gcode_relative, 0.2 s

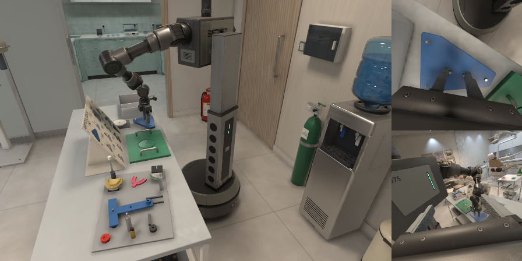R 377 -63 514, -51 86 -7, 86 51 -2, 110. L 251 377 32, 0 0 -100, -97 25 0, 39. Base. Camera -954 1242 749, 58 -66 -48, -75 -66 0

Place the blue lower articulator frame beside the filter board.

T2 G91 G1 X-0.1 Y0.5 Z-2.0 A0.0 B0.0 C0.0 S50.1
